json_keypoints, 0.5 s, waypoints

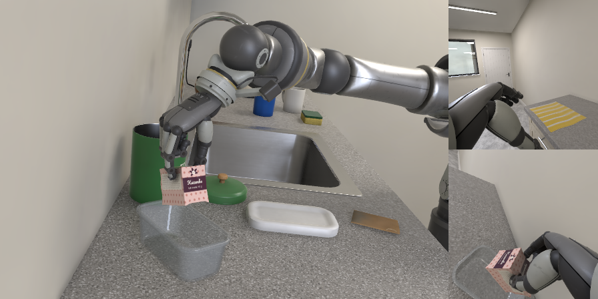R 577 -764 1053, 0 0 -100, 62 -79 0, 15, tips 13 19 105, 13 59 106, 5 36 61, -8 34 54, -18 33 49. L 477 -63 1219, 25 -70 -67, -92 4 -39, 81, tips 13 10 103, 18 -89 104, 3 -90 105, -11 -90 102, -24 -88 86. Camera 1208 -729 1290, -95 3 -30, 0 99 12
{"right": {"points": [577.5, -763.8, 1172.7, 566.5, -749.6, 1052.8, 588.3, -777.5, 1052.7], "thumb": [12.8, 19.2, 104.6], "index": [12.5, 58.5, 105.7], "middle": [5.2, 36.0, 60.7], "ring": [-8.4, 34.2, 54.4], "little": [-17.6, 33.3, 49.2]}, "left": {"points": [446.2, 21.1, 1299.5, 430.3, -60.8, 1199.6, 522.7, -65.3, 1239.3], "thumb": [12.7, 10.4, 103.3], "index": [17.7, -89.1, 104.2], "middle": [3.4, -89.6, 105.2], "ring": [-10.5, -90.1, 102.1], "little": [-23.6, -87.9, 85.7]}}

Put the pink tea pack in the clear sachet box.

{"right": {"points": [577.3, -759.0, 1142.8, 567.0, -745.4, 1022.9, 587.4, -772.1, 1022.8], "thumb": [12.7, 20.6, 104.2], "index": [12.6, 55.8, 105.4], "middle": [5.1, 36.3, 60.3], "ring": [-8.4, 34.2, 54.5], "little": [-17.4, 33.3, 49.2]}, "left": {"points": [446.2, 21.2, 1299.5, 430.3, -60.6, 1199.5, 522.7, -65.1, 1239.2]}}
